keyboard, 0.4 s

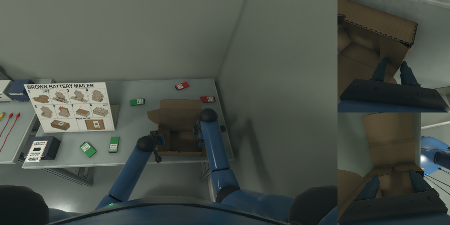R 167 816 365, 0 100 2, 5 2 -100, 81. L -46 823 371, 21 82 53, -97 24 1, 39. Base. Head 0 57. Camera 899, 0 84 54, 100 0 0

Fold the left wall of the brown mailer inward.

L> a3 f40 i1 j13 x4
